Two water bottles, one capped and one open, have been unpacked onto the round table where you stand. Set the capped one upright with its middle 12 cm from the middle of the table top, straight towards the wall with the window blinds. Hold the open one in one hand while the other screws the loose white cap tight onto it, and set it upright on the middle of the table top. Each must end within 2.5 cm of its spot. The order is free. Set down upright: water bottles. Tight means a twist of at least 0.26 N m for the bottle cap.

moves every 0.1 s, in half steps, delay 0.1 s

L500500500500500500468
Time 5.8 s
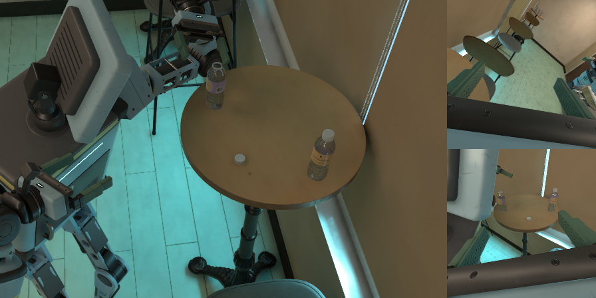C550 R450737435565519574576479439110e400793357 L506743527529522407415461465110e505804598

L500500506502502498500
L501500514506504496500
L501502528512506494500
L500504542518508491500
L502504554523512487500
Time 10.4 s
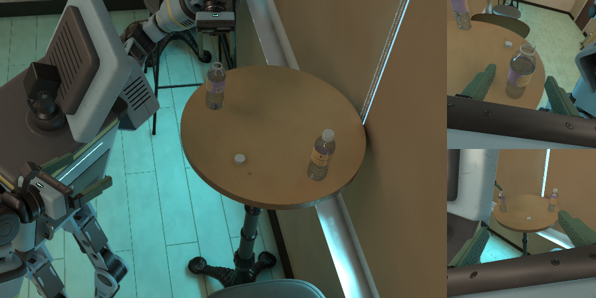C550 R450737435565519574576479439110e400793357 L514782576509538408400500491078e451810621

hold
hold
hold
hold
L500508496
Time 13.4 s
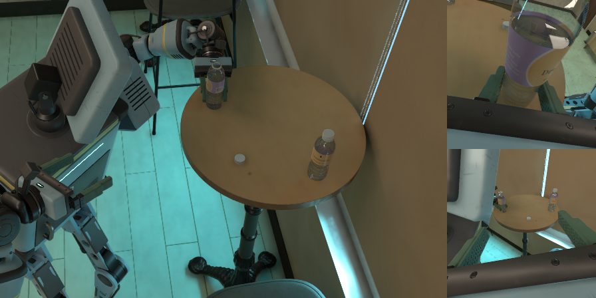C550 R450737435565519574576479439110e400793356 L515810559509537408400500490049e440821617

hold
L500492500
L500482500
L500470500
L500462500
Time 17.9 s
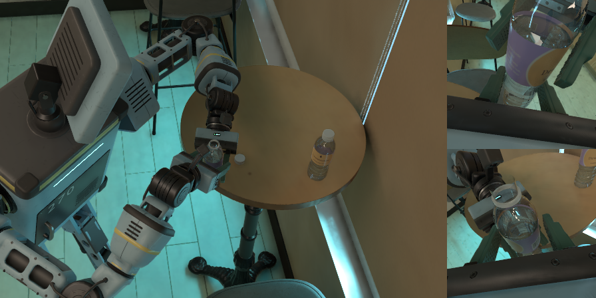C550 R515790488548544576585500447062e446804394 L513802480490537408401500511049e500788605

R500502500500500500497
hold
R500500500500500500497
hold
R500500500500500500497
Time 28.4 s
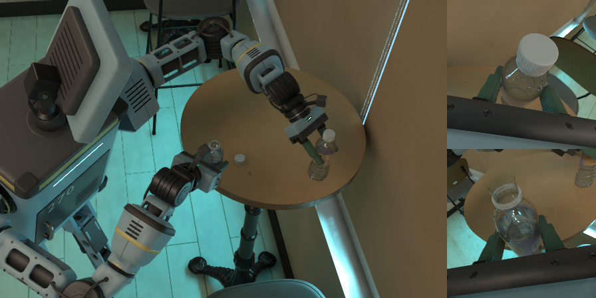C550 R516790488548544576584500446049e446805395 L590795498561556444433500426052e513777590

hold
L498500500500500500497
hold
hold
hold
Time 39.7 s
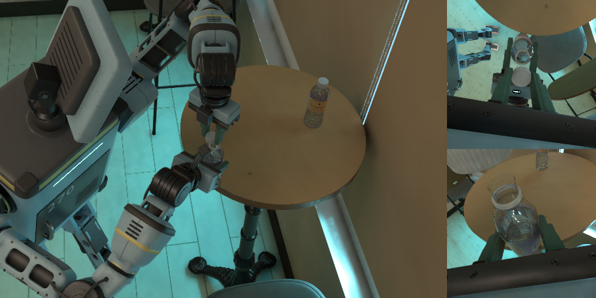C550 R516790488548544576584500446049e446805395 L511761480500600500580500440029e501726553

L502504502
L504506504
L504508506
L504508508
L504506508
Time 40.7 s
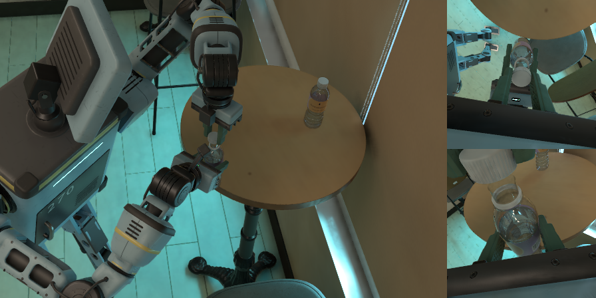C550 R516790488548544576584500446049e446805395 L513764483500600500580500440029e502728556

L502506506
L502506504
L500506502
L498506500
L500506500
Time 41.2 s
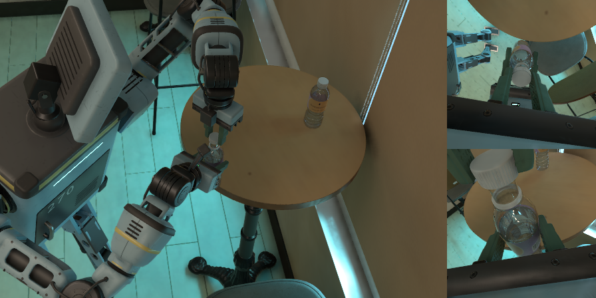C550 R516790488548544576584500446049e446805395 L513766484500600500580500440029e502729558

L500506500
L500506500
L500506500
L500506500
hold
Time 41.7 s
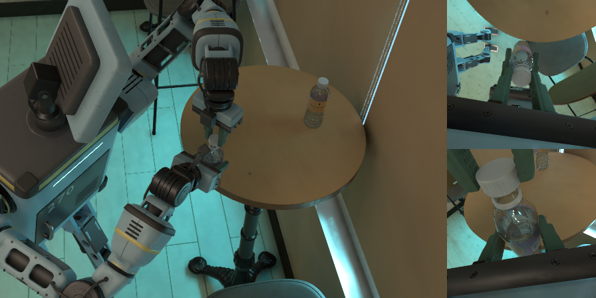C550 R516790488548544576584500446049e446805395 L513768484500600500580500440029e502729558

hold
hold
L500500500502526500500e510510498
L498500500502556500500
L500500500500582500500
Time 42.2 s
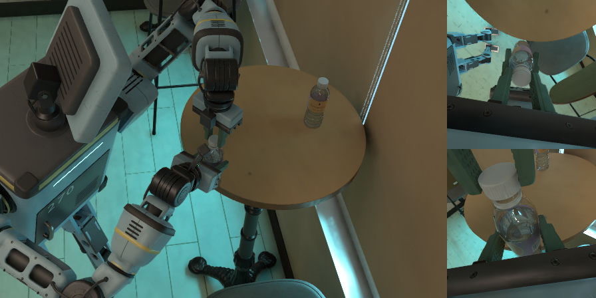C550 R515790488548544576584500446049e446805395 L513768484500600500575500434029e503730558

L500500500500596500500e524524497
L498500500500602500500
L498502500500604500500e522524495
L498500500500604500500
L498500500502604502500e522526495
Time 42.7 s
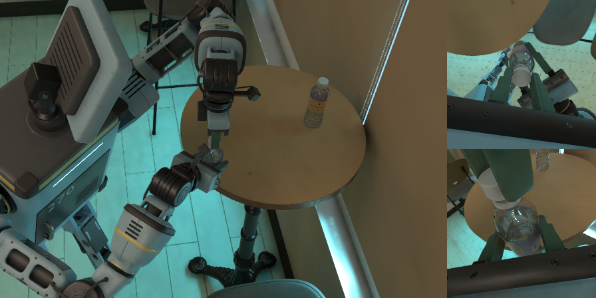C550 R515790488548544576584500446049e446805394 L513768484500600500497500400029e509736557

L498500500500604502500
L500502500500604502500
L498502500500604500500e516520491
L498500500500606500500
L498500500502604502500e506508496
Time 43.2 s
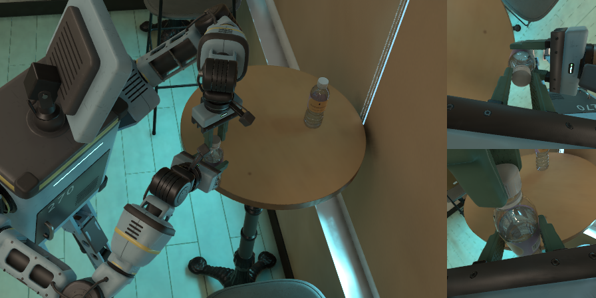C550 R515790488548544576584500446049e446805395 L513769484501600500415501447029e514742555

L498500500502604502500
L498500500500604502500e500500500
L500500500500604502500
L500500502502604502500e500500500
L500502500502604502500
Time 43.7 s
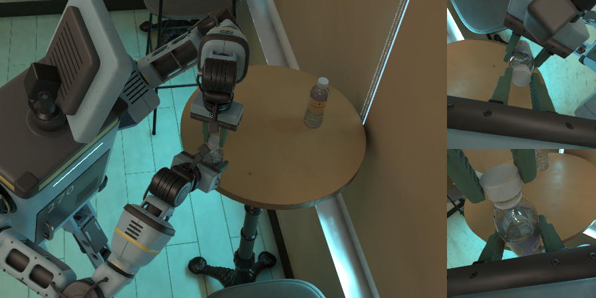C550 R516790488548544576584500446049e446805395 L513768484501600500409501541029e515743555

L498500500500604502500e500500500
L498500500500604502500
L498500502502606500500e498498500
L500502500502604500500
L500500500502604502500e500500500
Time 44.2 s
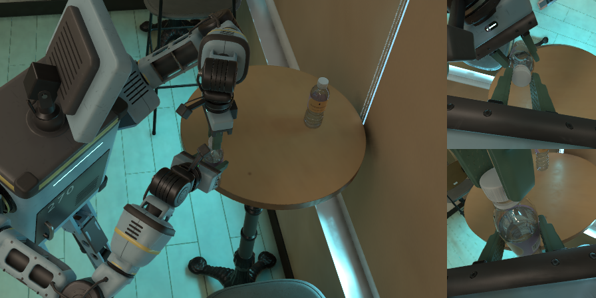C550 R516790488548544576584500446049e446805395 L513769484501600500484500599029e516744555

L500498500502604502500
L500500500502606500500e496494502
L500504500500602502500
L498500500500586502500e498498502
L500500500502568500500
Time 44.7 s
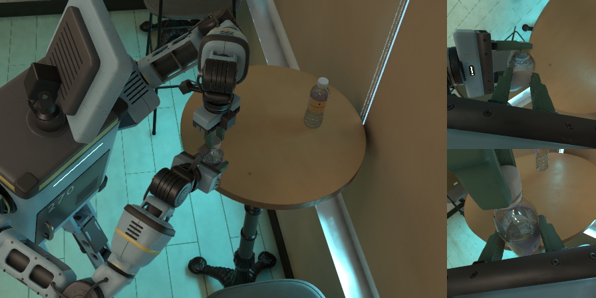C550 R516790488548544576584500446049e446805395 L513769484500600500573500569029e516744555

L498500500502540500500
hold
L500500500
hold
L500500500500500500509
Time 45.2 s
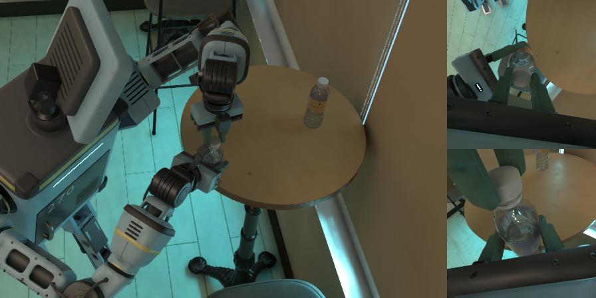C550 R515790488548543576584500446049e446805394 L513769484500600500591500542029e516744554

hold
hold
hold
L500500500500496500500
L500500500500472500500e488484508
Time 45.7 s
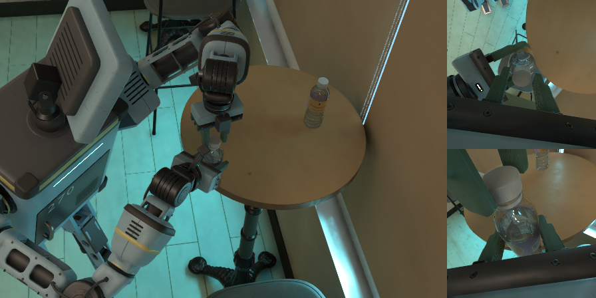C550 R516790488548544576584500446049e446805395 L513769484500600500591500542038e516744554

L500500500500446500500
L498500502500420498500
L500500500500402498500
L500498500500394500500
L500500500500394500500
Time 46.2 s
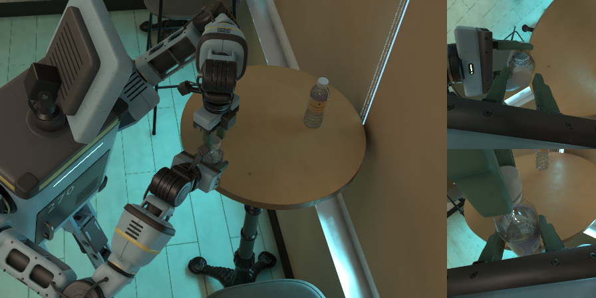C550 R516790488548544576584500446049e446805395 L513769484500600500554500584038e511739557

L500500502500392498500
L500500502500394498500e480478503
L500498500500396500500e488486502
L500500500500396500500
L502500500500396500500
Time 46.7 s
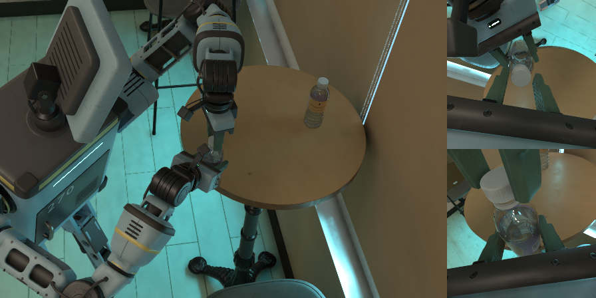C550 R515790488548544576584500446049e446805395 L513769484500600500458500591038e506732558

L500500500500394498500
L500498500500394498500e472476501
L500500502500394498500
L500500502500392500500
L500498500500392500500e468474497
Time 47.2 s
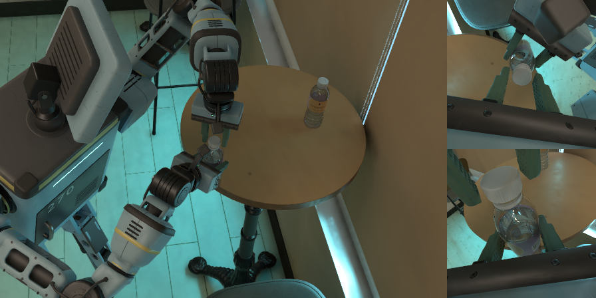C550 R516790488548544576584500446049e446805395 L513769484500600500401500514038e498726558

L500498500500394498500e480484497
L500500500500394498500e492494500
L500502500500394500500e498500500
L500500500500392500500e500500500
L500500500500394498500e502500500
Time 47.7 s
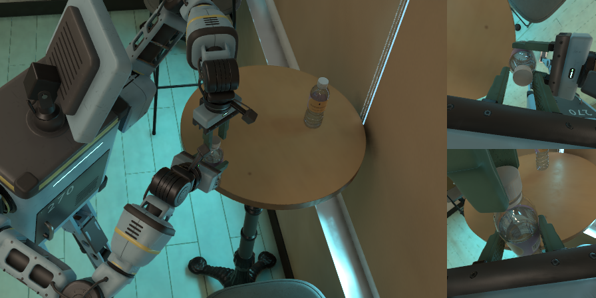C550 R516790488548544576584500446049e446805395 L513769484500600500436500423038e493722558

L500498500500394498500e500500500
L500502500500392500500e500502498
L500500500500394500500e502502498
L500498500500408500500e510506502
L498500500500430500500e520514503
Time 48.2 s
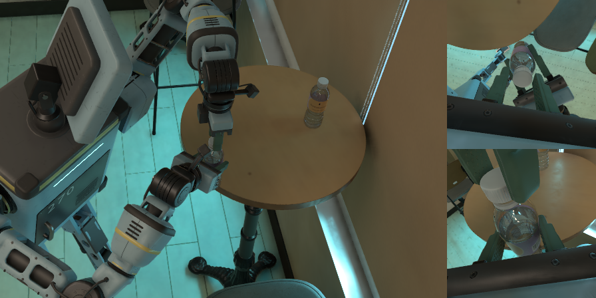C550 R516790488548544576584500446049e446805394 L513769484500600500531500405038e494722558

L500502500500458500500
Le508506500
L500498500500498500500
L498500500500500500487
hold
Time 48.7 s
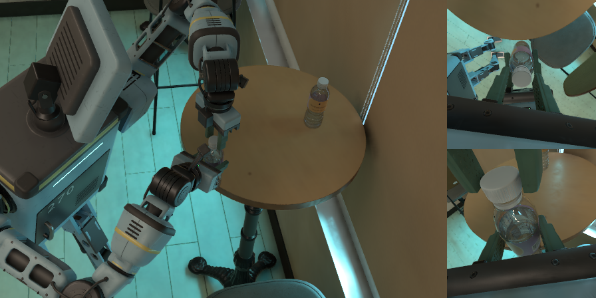C550 R516790488548544576584500446049e446805395 L513769484500600500561500421038e497724558

hold
L500500500
hold
hold
L498500500500542500500e530526501
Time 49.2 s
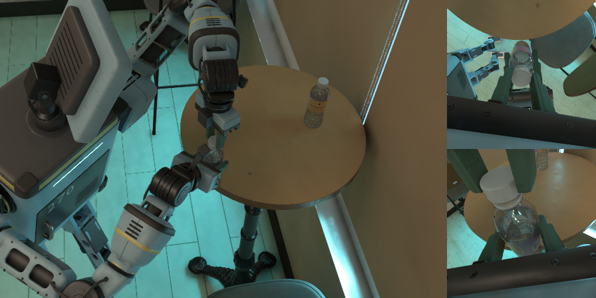C550 R516790488548544576584500446049e446805395 L513769484500600500561500421029e496724558

L498500500500582500500
L500502500500596502500e536532499
L500500500500598502500
L498502500500598502500
L498502500500596502500
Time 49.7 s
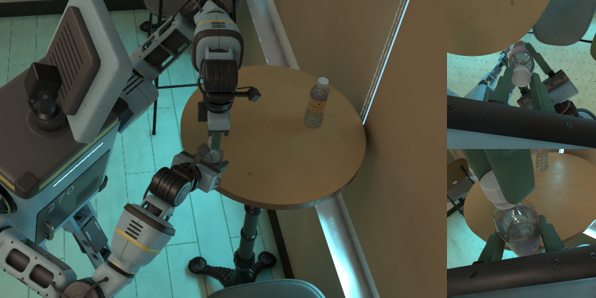C550 R516790488548544576584500446049e446805395 L513769484500600500498500400028e504731558

L498500500500596502500
L498500502500598500500
L498500502500598500500e522524495
L498500502502596502500
L498502500502596502500
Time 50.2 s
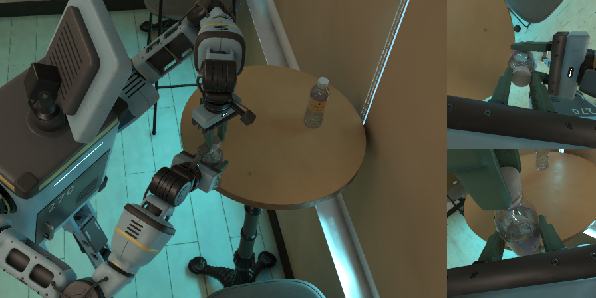C550 R515790488548544576585500447049e446805395 L513769484501600499420500441028e509736558

L498500500502594502500e518522493
L498500502502578502500
L500502502500560502500
L500500502500552500500
L498500502502550500500
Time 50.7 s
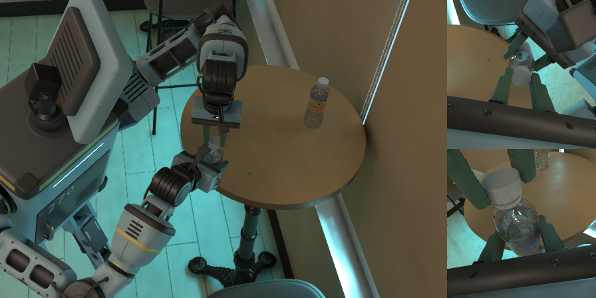C550 R516790488548544576584500446049e446805395 L513769484500600499401500513028e513741556

L498500502502550502500e494490498
L500500500502550502500
L500500502502550500500
L500502502502550500500
L500500502500552500500e496496502
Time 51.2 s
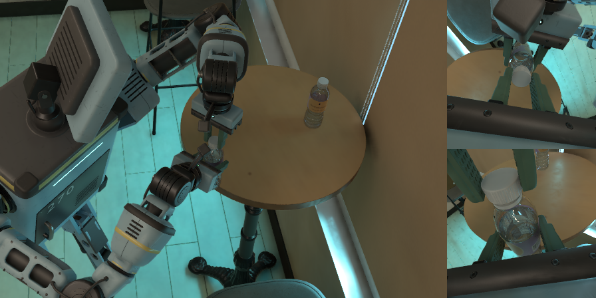C550 R516790488548544576584500446049e446805395 L513769484500600500418500558028e513741556

L500500502500552500500
L498500502502550500500
L500500500502550500500
L500500500502550500500e496494500
L500500502502550500500
